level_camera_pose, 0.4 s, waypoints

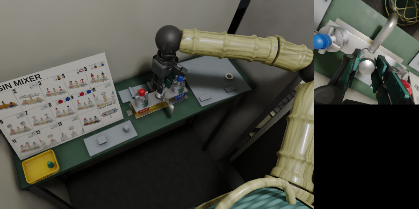R 78 709 552, 0 100 0, -73 0 -68, 32. Base. Camera 832, 7 84 54, 100 -8 0
R519677388500600500427500432032 B500500500

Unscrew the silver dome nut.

R520677388500600500403500478042
